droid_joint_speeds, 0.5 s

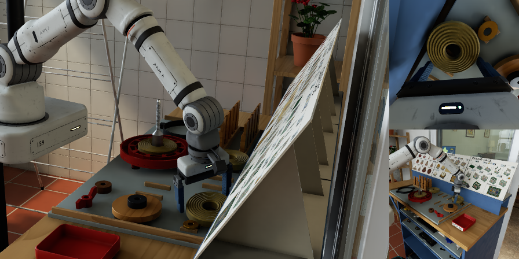R joints 11 52 80 14 52 -163, 685 -75 45, -2 20 -98, -60 -79 -15, 110. Torso joints 549. Base. Camera 1110 -1098 604, -39 86 -33, 90 43 6

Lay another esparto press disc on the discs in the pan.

[0.01, 0.05, -0.09, -0.01, 0.04, 0.00, 0.00, 0.000, 0.000, 0.000, 0.000]
